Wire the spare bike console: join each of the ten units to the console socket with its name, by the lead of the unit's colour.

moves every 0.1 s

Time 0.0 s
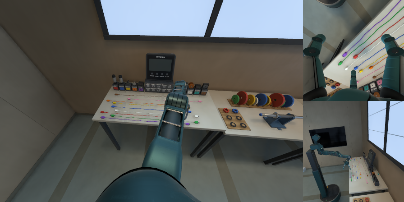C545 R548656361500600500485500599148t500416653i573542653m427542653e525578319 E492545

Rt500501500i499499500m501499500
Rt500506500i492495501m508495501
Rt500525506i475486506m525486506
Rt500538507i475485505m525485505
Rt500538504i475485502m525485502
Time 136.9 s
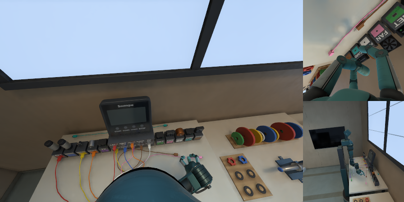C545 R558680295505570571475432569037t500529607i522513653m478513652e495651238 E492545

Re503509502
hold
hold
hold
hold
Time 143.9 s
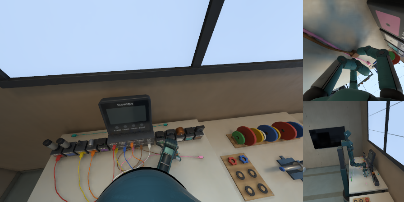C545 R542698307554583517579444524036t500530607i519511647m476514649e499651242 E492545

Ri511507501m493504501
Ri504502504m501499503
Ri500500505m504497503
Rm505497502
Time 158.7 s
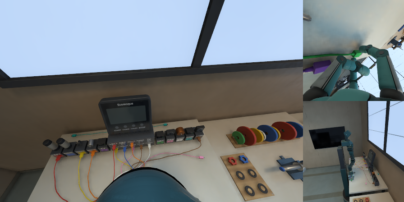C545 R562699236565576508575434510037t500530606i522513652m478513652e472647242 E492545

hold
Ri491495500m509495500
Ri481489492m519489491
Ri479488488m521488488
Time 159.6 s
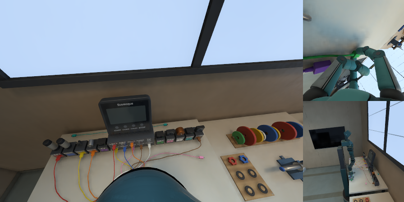C545 R562699236565576508575435510025t500530607i514508650m486508650e472647242 E492545

hold
hold
R499483501500496500500
R497467503500492500500
R492468511500488500500
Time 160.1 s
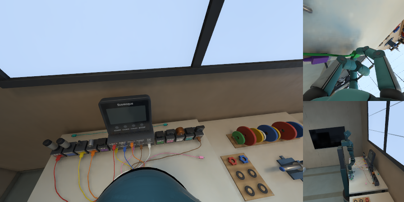C545 R561692236564576512574435514025t500530606i514508650m486508650e473648243 E492545

R487477519500484500500
R483486524501482500500
R481492527501482500500
R481495528501482499500
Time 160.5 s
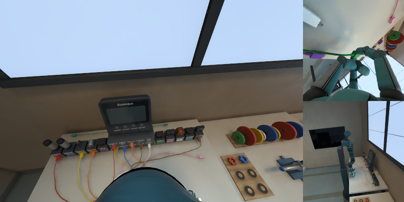C545 R554685247559576528569434532025t500530606i514508650m486508650e468646241 E492545

R481497528501482499500
R481498528500482500500
R481498529500482500500
R481499529501482500500
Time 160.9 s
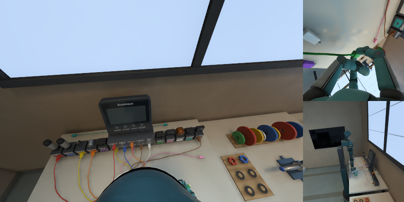C545 R546683259550575543557434549025t500530606i514508650m486508650e463644233 E492545

R481499529501482500500
R482499529501482500500
R482500529501482500500
R482502529501482500500
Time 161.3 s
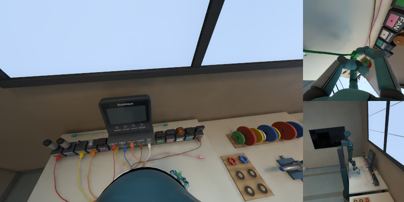C545 R537683272537575555542433561025t500530607i514508650m486508650e465644223 E492545

R482502529501482500500
R482502529501482500500
R482503530500483500500
R482505530500483500500
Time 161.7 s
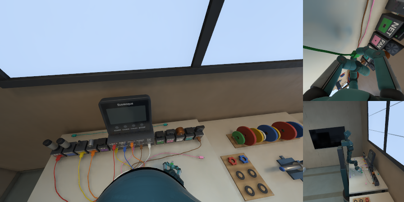C545 R529684285522574563525433570025t500530606i514508650m486508650e474645217 E492545

R483506530501482500500
R484506530501482500500
R485507531501482500500
R488509532501482500500
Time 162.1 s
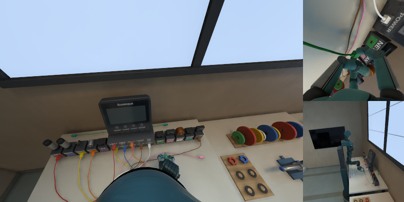C545 R521687299504574568505432573025t500530607i514508650m486508650e484648219 E492545

R491510532501483500500
R494511530500487500500
R496510525500492500500
R498506514
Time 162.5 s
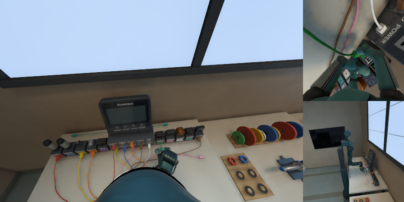C545 R517692311491573567491432573025t500530606i514508650m486508650e491650227 E492545

hold
hold
hold
hold
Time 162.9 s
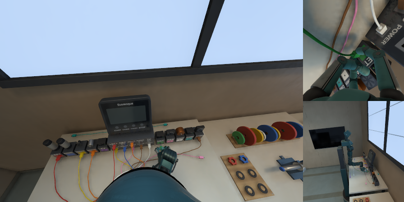C545 R517692313491573568491432573025t500530606i514508650m486508650e492650228 E492545

hold
R500500506
R499500512
R498500516
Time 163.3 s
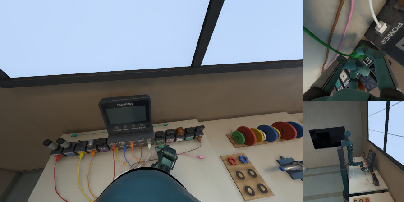C545 R517692316491573568491432573025t500530606i514508650m486508650e493651230 E492545

R498500517
R499500515500500503500
R499500514500499504500
R499500514501499498500
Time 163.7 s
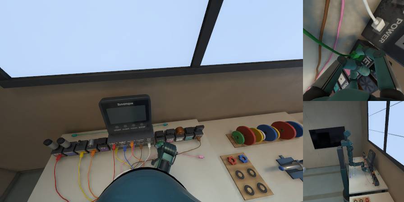C545 R516692321489574567492432573025t500530606i514508649m486508649e495651237 E492545

R498501514502500492500
R499501514502500498500
R500500511500500506500
R499500511501500501500
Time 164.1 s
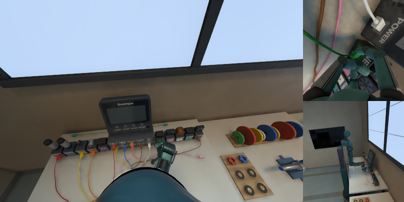C545 R516693321489574567492432573024t500529607i514508649m486508649e496651237 E492545

R499500510502499493500
R500500507502499496500
R500500505501500502500
R500499504500500503500
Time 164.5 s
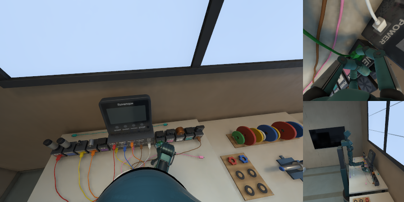C545 R517693320491573568490432572025t500530606i514508649m486508649e495651234 E492545

hold
hold
hold
Ri497498497m503498497
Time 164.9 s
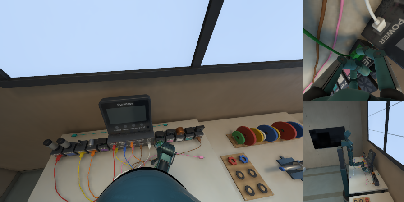C545 R516692320491573568490432572025t500530607i514508649m486508649e495651235 E492545

Ri510506498m490506498
hold
Ri510506497m490506497
R500501500i507504502m493504502
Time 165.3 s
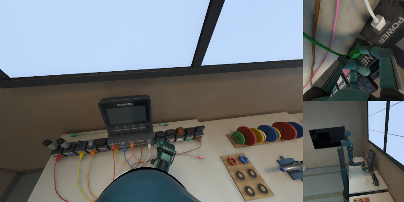C545 R516692321491573568490431572040t500530606i524514646m476514646e495651234 E492545

Ri501501504m499501504
Ri495497504m508496503
Ri490494502m510494502
Ri490494502m507496503
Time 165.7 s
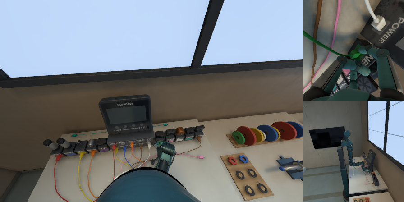C545 R517692321491573568490431572031t500530606i519511650m482510650e495651235 E492545

Ri499499502m499500502
Ri504502501m496503501
Ri510506501m491505501
R500499497i513507501m489507501
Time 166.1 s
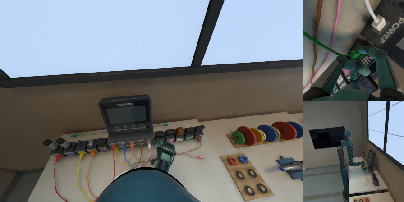C545 R517692321491573568490431572036t500530606i522512652m478512652e495651235 E492545

R502492483500498500500i514508500m488507501
R505486468501495500500i510506500m493504500
R505483457502491500500i498499500m503498500
R499483455503488500500i492495500m507496500
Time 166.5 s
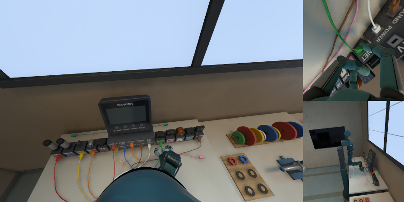C545 R518686306484571568483430569048t500530606i530518652m472516652e490650227 E492545

R481483469503485500500i491495500m507496500
R463484487503484500500i494496500
R454486502503484500500
R452487509503484501500
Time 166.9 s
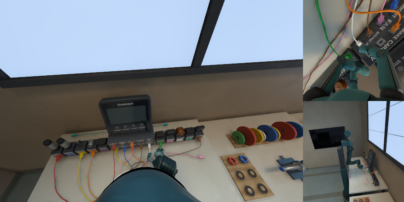C545 R502680302469568566468427560038t500530607i523513652m477513652e486648218 E492545

R452488513503483501500
R452489513504483501500
R451490512505484501500
R451490509505484501500
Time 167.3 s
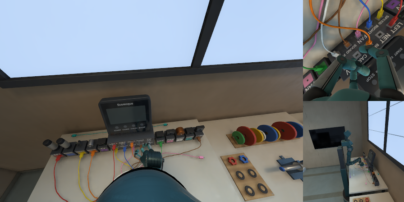C545 R480675306453564560455424547038t500530606i522513652m477513652e495649218 E492545

R450491504505484501500
R449493499505484502500
R450495492504483502500
R452497486502483501500
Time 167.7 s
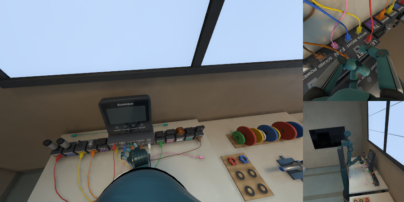C545 R458672304438560550447421530038t500529607i522513652m477513652e501649222 E492545

R454499481502484501500
R455501476501484501500
R456503474500483500500
R457505474500483499500
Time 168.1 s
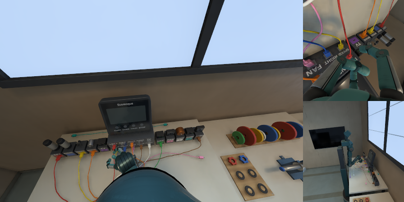C545 R438673293428560535441420515038t500530606i522513652m477513652e506650226 E492545

R457507474500483498500
R456508475499483498500
R457509475499484497500
R457510475499484496500
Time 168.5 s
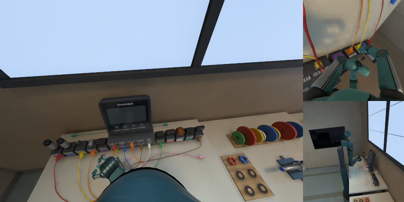C545 R420676281424563517436423501038t500530607i522513652m477513652e502651234 E492545

R457511474498484495500
R457511473498484495500
R459510471498486494500
R461509469498490494500
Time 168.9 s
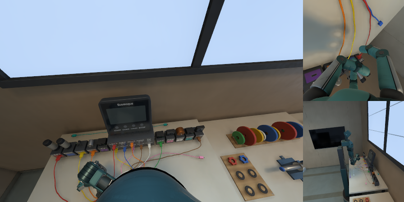C545 R401681269428570499431429488038t500530606i522513652m477513652e490651242 E492545

R463507466497494495500
R465506462496497496500
R468505460497499496500
R470504459498500496500
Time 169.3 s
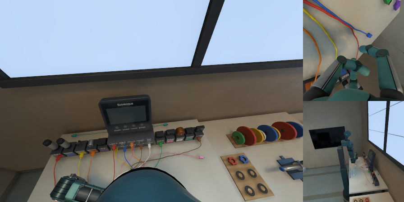C545 R387684252433574494427433489038t500530606i522513652m477513652e476649243 E492545

R471503457498500496500
R472502456498500495500
R474501455499500496500
R475500454499500497500
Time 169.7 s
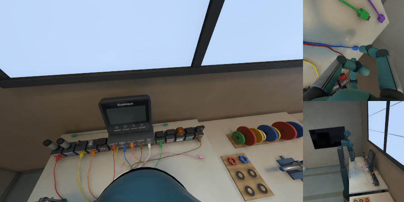C545 R375685232438578493422438490038t500530607i522513652m477513652e463644238 E492545

R476501454
R477501454
R478501455
R479500457
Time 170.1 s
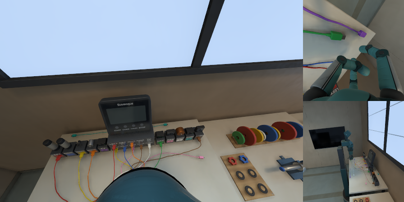C545 R365686213439579493422438490038t500530606i522513652m477513652e452638230 E492545

R482500463
R486500471
R493500484
R498499495
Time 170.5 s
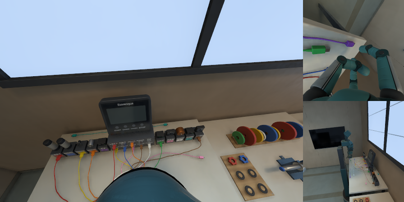C545 R360686203439579493422438490038t500529607i522513652m477513652e445632224 E492545

hold
hold
R500500501
hold
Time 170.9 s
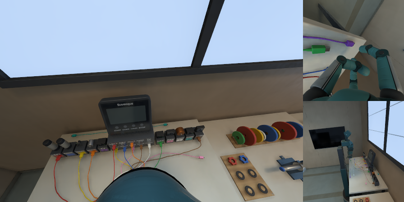C545 R360686203439579492422438490038t500530606i522513652m477513652e445632223 E492545

R498506500501499499500
R496516501
R495522501500499500500
R496524501500499500500
